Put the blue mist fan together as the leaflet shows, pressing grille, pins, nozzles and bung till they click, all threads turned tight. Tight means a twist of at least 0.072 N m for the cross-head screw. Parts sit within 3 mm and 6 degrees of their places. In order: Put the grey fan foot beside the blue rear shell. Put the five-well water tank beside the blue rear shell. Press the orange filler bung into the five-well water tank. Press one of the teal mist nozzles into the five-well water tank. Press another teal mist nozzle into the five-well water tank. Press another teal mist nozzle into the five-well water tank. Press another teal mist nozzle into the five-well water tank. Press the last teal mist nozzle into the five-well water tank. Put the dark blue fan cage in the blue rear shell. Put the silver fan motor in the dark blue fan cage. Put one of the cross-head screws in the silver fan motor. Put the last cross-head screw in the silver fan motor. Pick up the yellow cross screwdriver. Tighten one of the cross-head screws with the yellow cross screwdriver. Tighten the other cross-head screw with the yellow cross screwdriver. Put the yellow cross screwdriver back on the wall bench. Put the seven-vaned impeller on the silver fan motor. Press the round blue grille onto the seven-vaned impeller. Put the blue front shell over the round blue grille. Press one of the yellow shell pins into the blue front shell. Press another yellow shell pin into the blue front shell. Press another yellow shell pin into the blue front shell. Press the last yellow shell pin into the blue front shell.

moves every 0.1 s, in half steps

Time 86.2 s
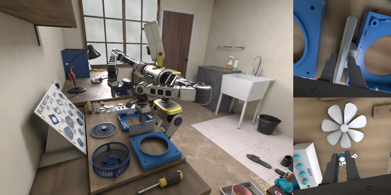C522 R444601500500600500449500586014e436526569 L499612424501600501460500592024e567555400

R600498460e522474442
R600498460
R598496461
R594496463
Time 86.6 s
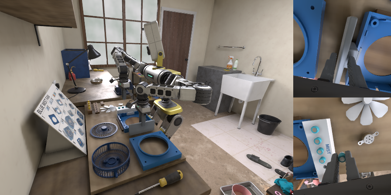C522 R466600491500600500449500586014e442521555 L499612424501600501460500592024e567555400

R587498465
R566506473
R541516483
R521526492
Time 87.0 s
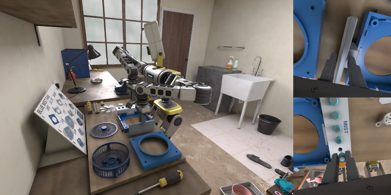C522 R480601486500600500449500586014e448520544 L499612424501600501460500592024e567555400

R507530498
R500520500
hold
hold
